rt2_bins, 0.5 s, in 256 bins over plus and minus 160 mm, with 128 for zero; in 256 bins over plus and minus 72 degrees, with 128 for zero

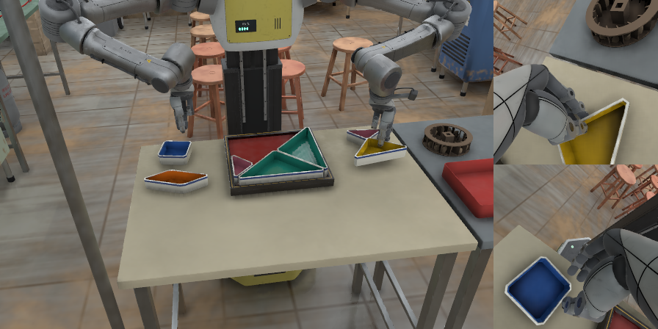R 347 -281 98, 28 0 -96, -96 -1 -28, 32, tips 15 26 134, 26 74 135, 6 74 135, -11 44 71. L 480 309 56, 25 -17 -95, 79 -54 30, 0, tips 17 -41 134, 27 -56 136, 7 -58 134, -11 -44 64. Base. Camera 1535 -212 746, -82 9 -56, 13 99 -4

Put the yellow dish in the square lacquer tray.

0 111 114 107 128 125 108 175 128 128 128 128 128 128 128 128 128 128 128 128 103 62 162 128 128 140 254 128 128 128 128 128 128 128 128 128 128 127 126 128 128 128
